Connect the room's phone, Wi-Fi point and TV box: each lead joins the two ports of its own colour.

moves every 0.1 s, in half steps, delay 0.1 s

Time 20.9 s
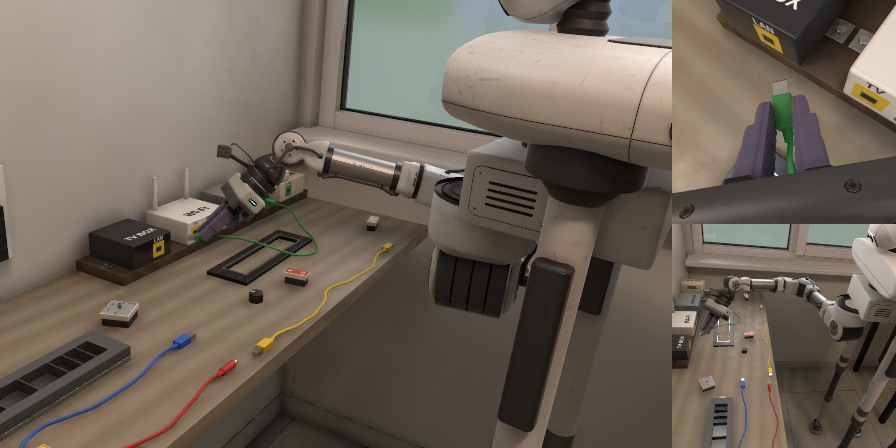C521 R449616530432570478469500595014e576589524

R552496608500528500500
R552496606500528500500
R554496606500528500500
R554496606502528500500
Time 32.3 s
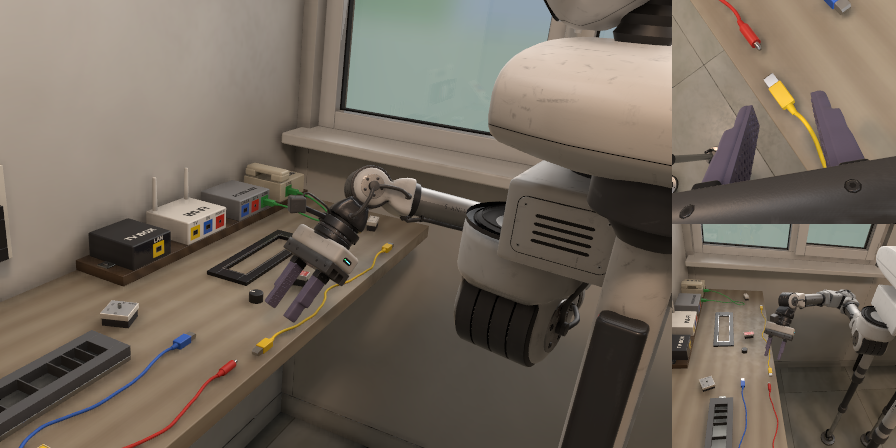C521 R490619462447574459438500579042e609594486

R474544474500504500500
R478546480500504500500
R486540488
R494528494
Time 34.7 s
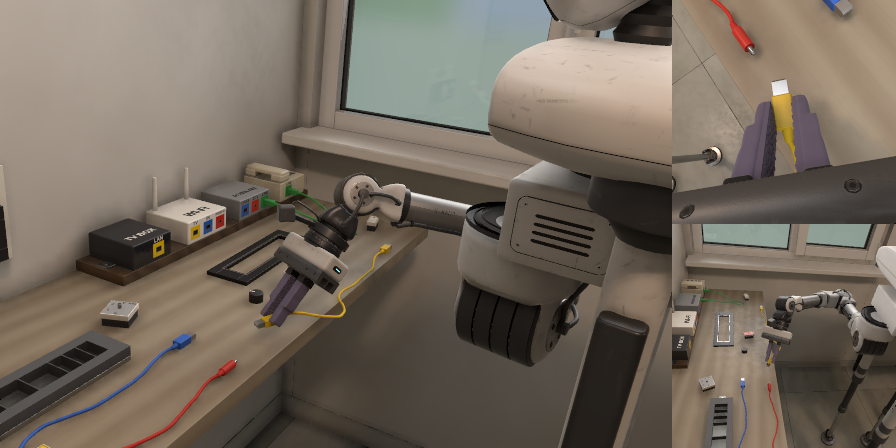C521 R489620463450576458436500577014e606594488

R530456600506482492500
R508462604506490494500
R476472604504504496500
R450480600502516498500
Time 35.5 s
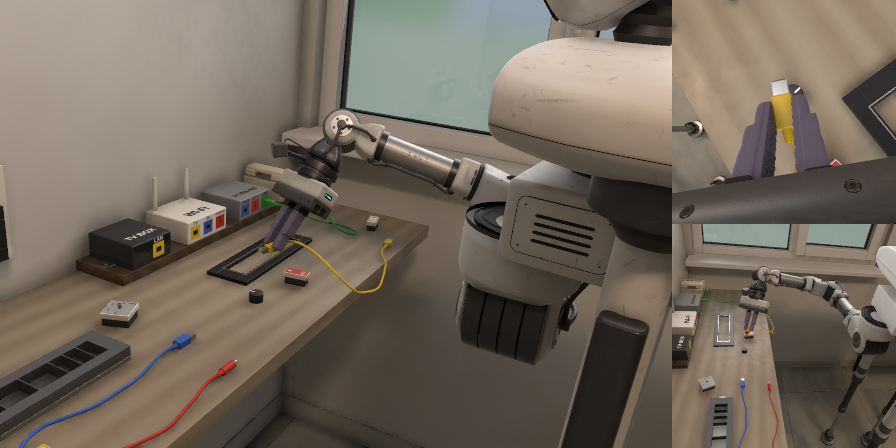C521 R482607501453580462438501578014e591583496

R402506564500542504500
R406506556500542504500
R416506546500542504500
R424506538500542504500
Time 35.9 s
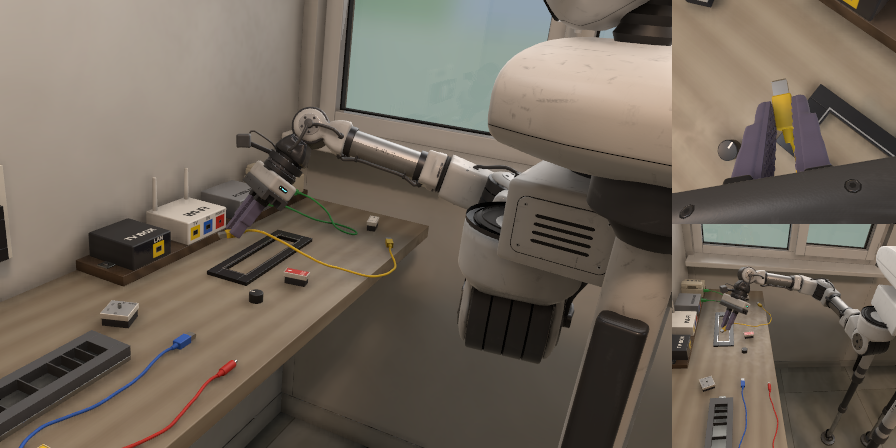C521 R462608514443579475461501592014e579581500

R434506528502542504500
R444506518502542504500e478462500
R454506508502542504500e484458498
R464504498502542504500
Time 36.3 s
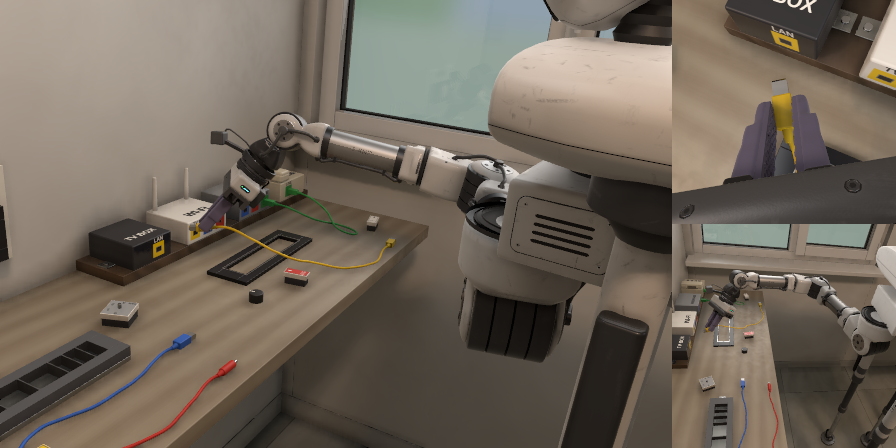C521 R449609520437577492489500599014e571576500

R474506490500540504500
R480506484500540504500
R484506480502540504500
R486508478502540502500
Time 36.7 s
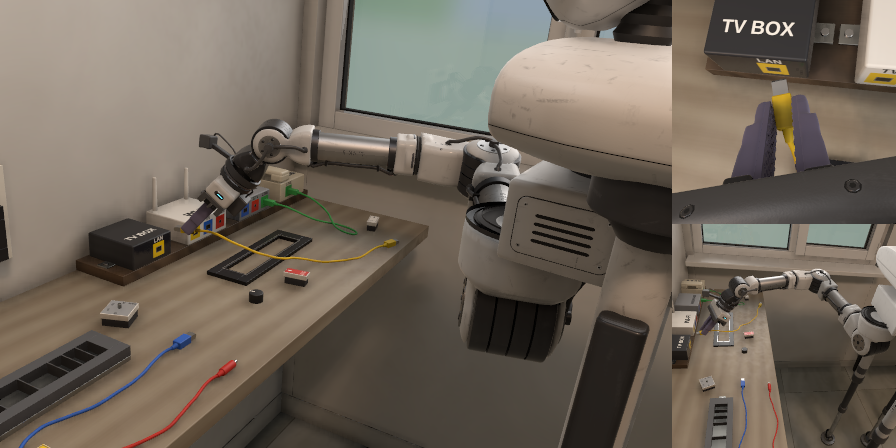C521 R443610519435576511517501599014e569567499

R486520480502536502500
R484532484500532502500
R486542492500520502500
R490540500500510502500
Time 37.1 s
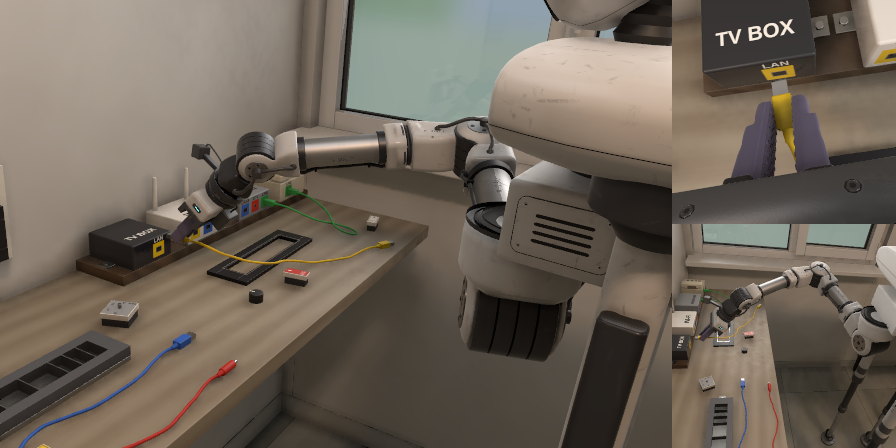C521 R440614514439575527541500591014e564559498

R496528502
hold
hold
R500500500
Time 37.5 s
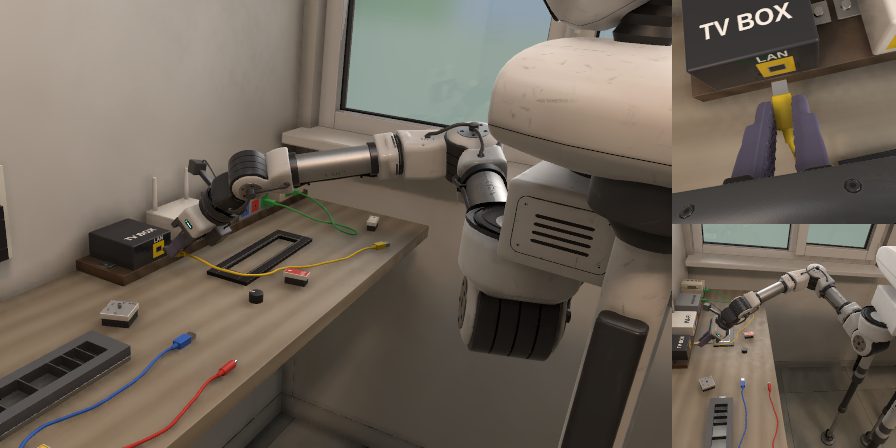C521 R439620514440574530545500589014e562562499

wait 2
R494504504
R488506508
R486506508
R490502506502500502500
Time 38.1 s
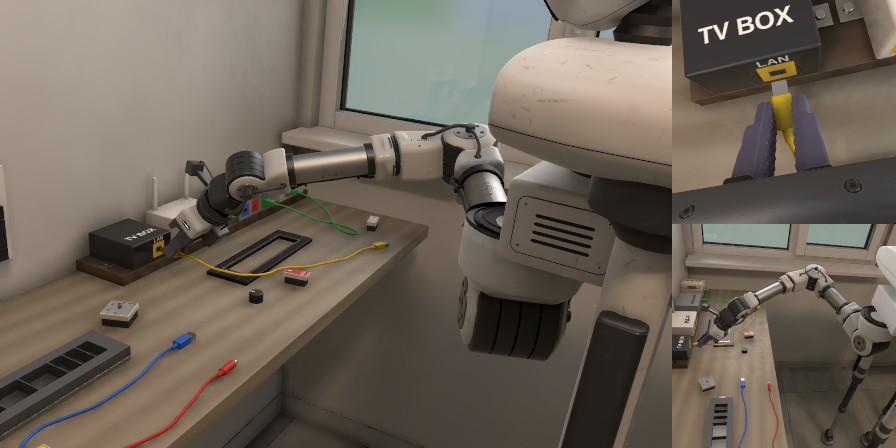C521 R437621515440574530545500589014e561562499

R490500504
R488500506
R482500508
R480500510
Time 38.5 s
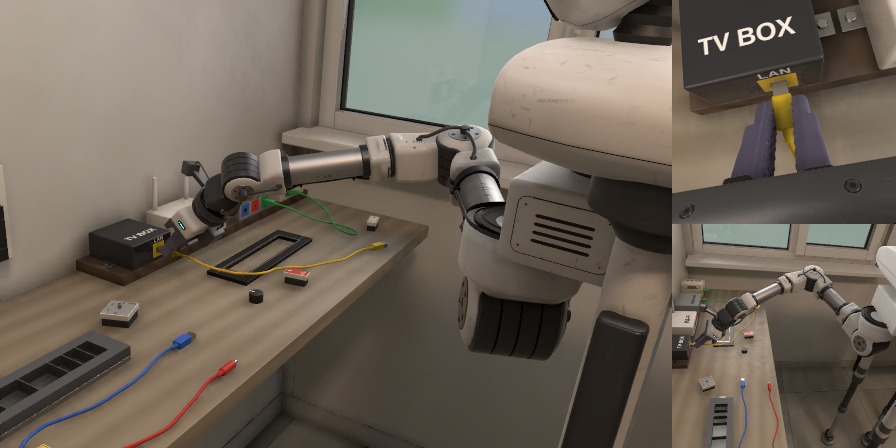C521 R435621516439573530544500590014e559563499

R478500510
R478500512502500504500
R476500512
R478500512
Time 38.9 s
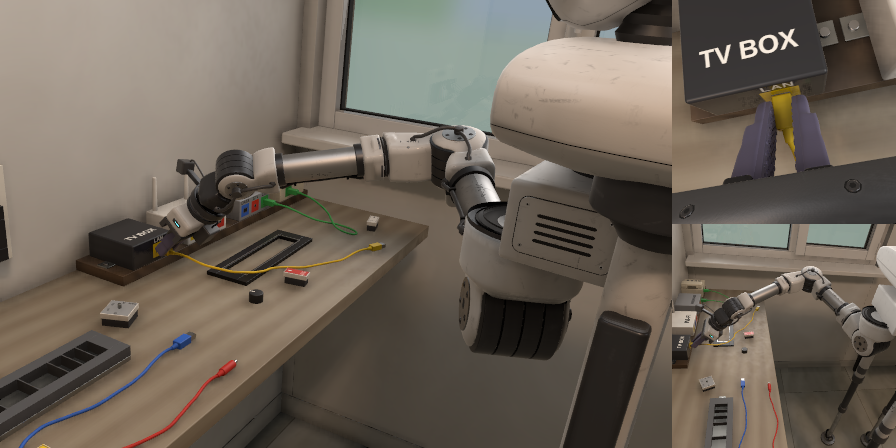C521 R433621518440574530545500589014e556564499

hold
hold
R488500508
R494500504502500502500
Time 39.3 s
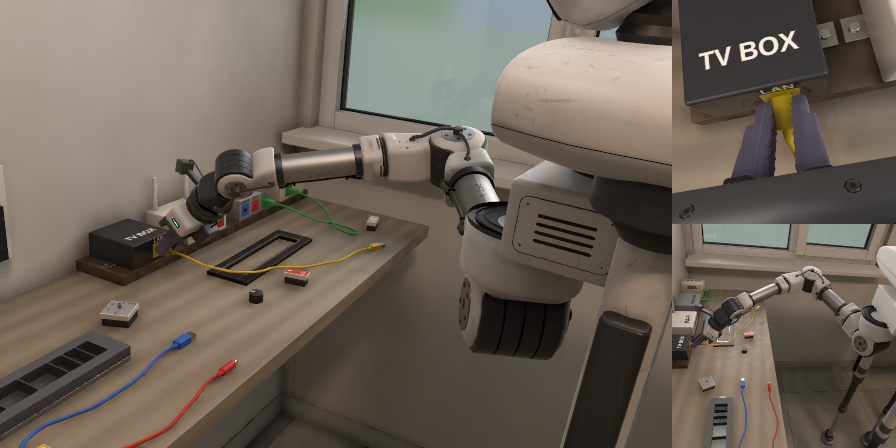C521 R433621518440574530544500590014e556564499

R498498502
R500498498500500500500
R502498498
hold
hold
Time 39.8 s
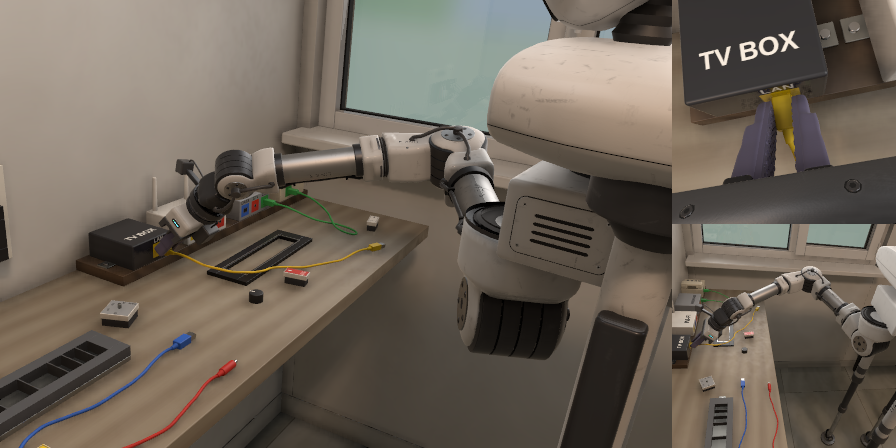C521 R433621518440574530544500590014e556564499

R502498498500500500514
hold
hold
hold
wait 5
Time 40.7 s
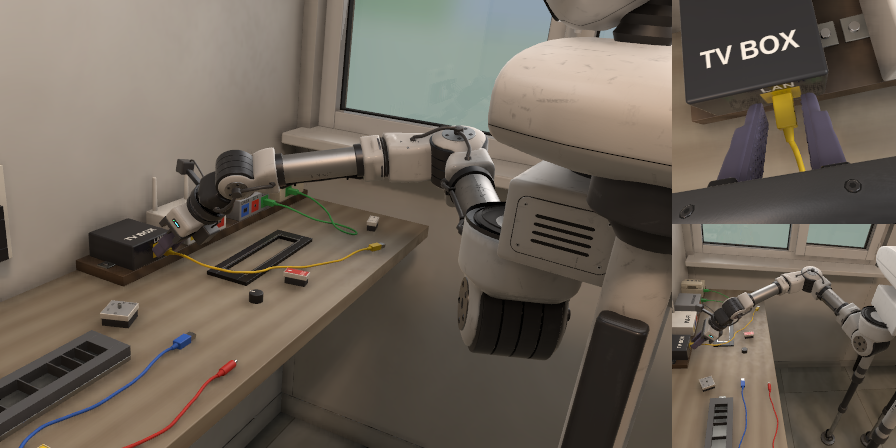C521 R433620517440574530545500590028e557564499

hold
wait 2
R508482496
R520460492500502500500
R536444494500508502500e534458488
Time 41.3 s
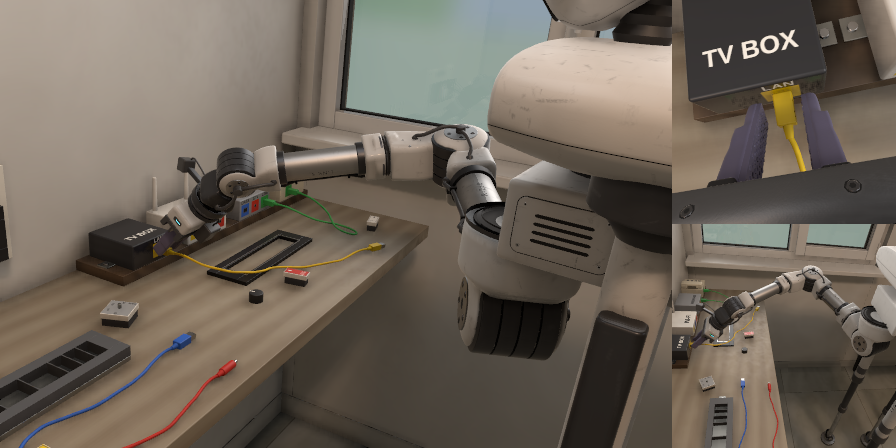C521 R434618517440574530545500590028e557563499

R548444502500516502500e540458486
R554464516500526502500e538480492
R556486528500534500500e532506500
R558500534500540500500e526508500
